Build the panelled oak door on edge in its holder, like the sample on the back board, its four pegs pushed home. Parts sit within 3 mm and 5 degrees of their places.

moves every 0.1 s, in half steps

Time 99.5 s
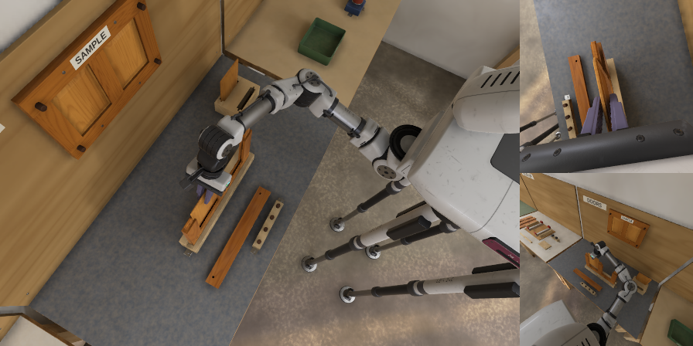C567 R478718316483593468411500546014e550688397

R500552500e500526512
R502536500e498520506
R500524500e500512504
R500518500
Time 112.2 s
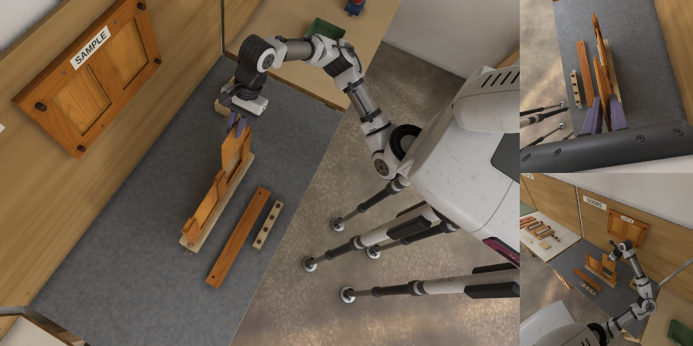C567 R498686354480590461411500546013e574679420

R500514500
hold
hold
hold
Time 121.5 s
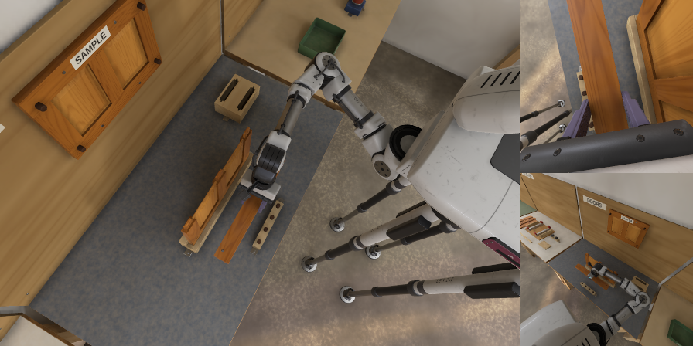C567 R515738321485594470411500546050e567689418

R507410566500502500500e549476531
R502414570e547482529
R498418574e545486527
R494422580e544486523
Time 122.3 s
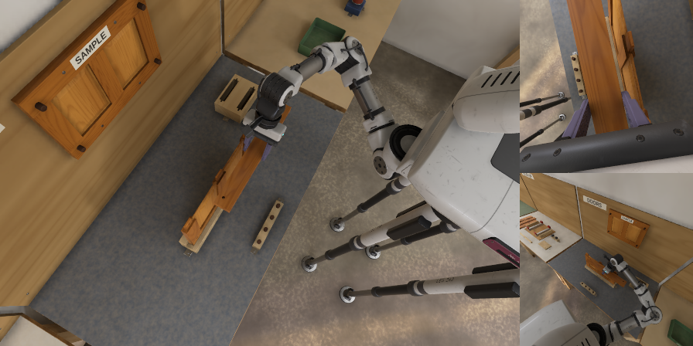C567 R514706353485594470411500546050e585683428

R484456600e530500515
R482468604e526506515
R482480606e524508513
R484494608e522512512
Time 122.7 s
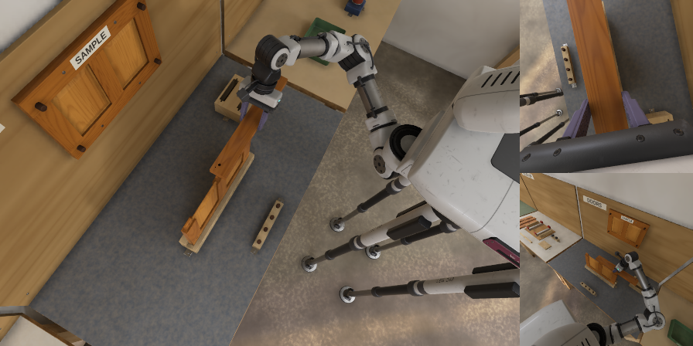C567 R510699374485594470411500546050e590684431

R484506608e522518514
R484518606e518522514
R486528604e518528514
R490542600e518532514
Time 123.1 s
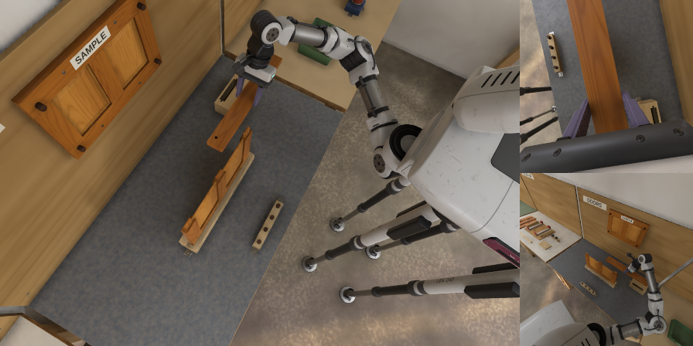C567 R507702396484594470411500546050e594689434

R492552596e518534514
R496560590e518536514
R498566584e518538512
R500574578e518542512
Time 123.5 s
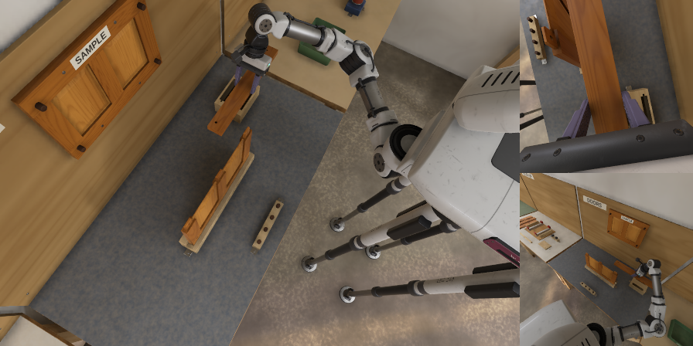C567 R505715415484594470411500546050e597696437

R502580574e518540510
R507584566
R511588560
R513590550
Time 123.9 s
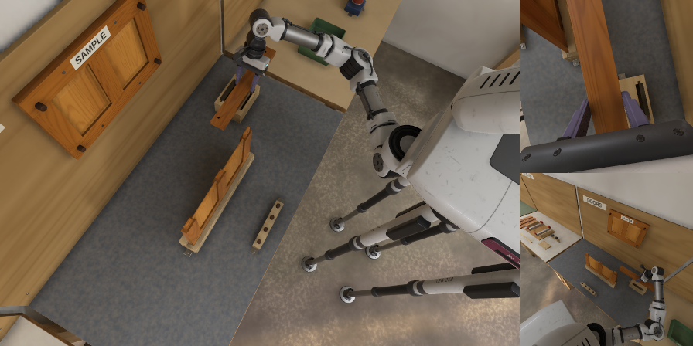C567 R506733429484594470412500547050e601706439

R517594544
R521596536e530546507
R521592528e530542505
R520574518e524536503
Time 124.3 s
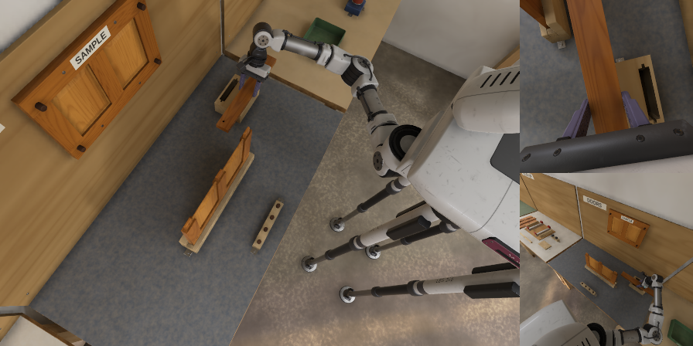C567 R510752437484594470412500547050e607716440

R514552510e516530500
R508526504e508516500
Re506504500
hold
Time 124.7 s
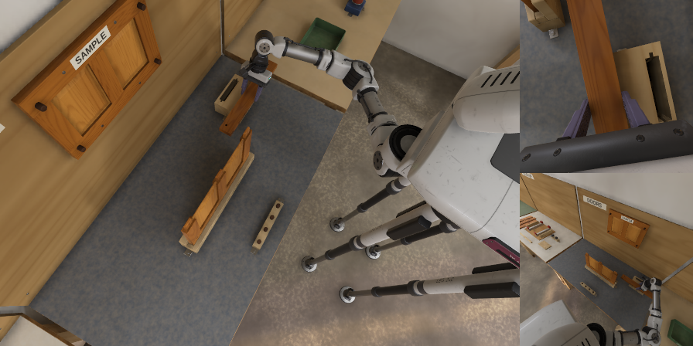C567 R512760438484594470412500547050e609721440

hold
R500510502
R498522504
R498526502
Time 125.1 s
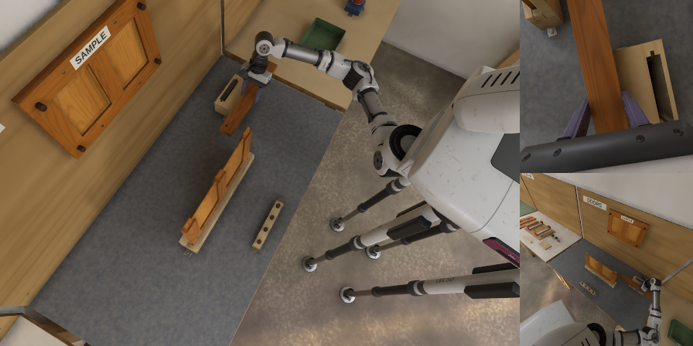C567 R512762439484594470412500547050e609722440

R498520500500500500516
R500510500
hold
hold
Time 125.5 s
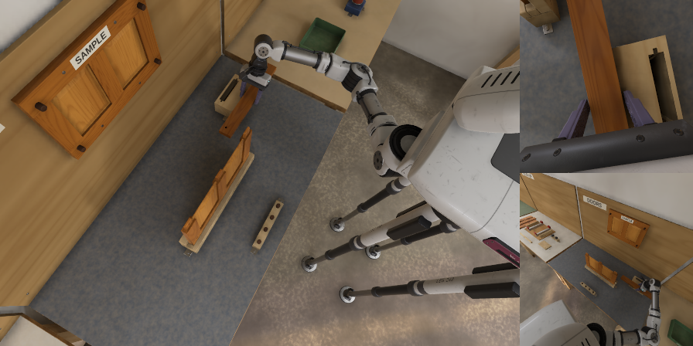C567 R512765439484594470412500547065e609723440

hold
hold
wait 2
Re502476504
Re508448506
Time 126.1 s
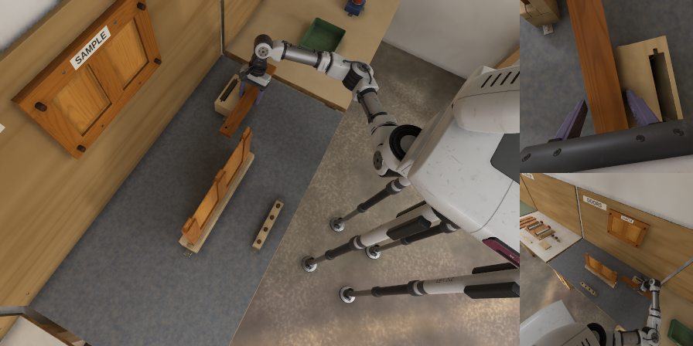C567 R511765439484594470412500547066e609722440

hold
hold
R500502500500498500500
R500502500e496380498
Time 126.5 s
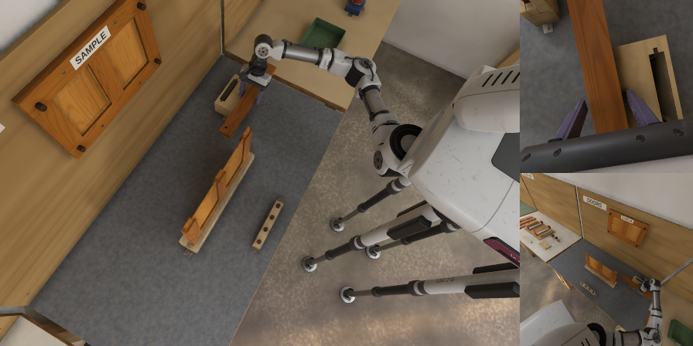C567 R511765439485594470411500546066e610717441

R502500500e490330490
Re484346480
R504498504500502500500e480404478
Re476428477
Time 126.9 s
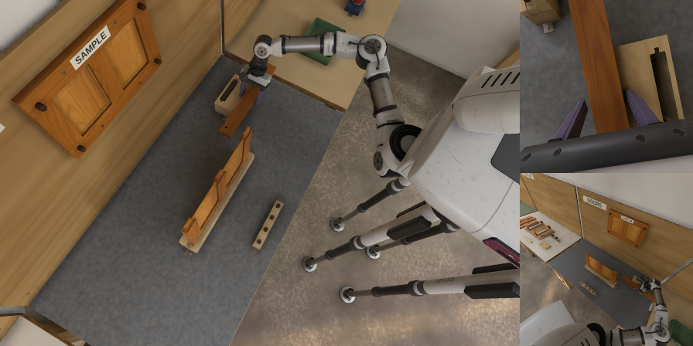C567 R512765439485594471411500546066e607689438

Re475432473
Re475442473
hold
hold
